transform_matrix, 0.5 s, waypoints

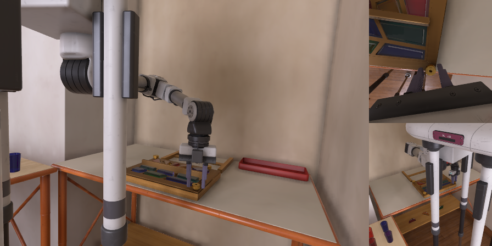R 325 -319 50, 0 -1 -100, 6 -100 1, 34. Base. Camera -297 -371 297, 98 16 -10, 16 -98 6
matrix: 0.998 0.058 0.000 0.325 0.058 -0.998 -0.007 -0.319 0.000 0.007 -1.000 0.050; gripper: 0.034
base: 0.000 0.000 0.000

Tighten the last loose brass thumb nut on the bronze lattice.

matrix: 0.967 0.256 0.002 0.325 0.256 -0.967 -0.006 -0.319 0.000 0.007 -1.000 0.050; gripper: 0.000
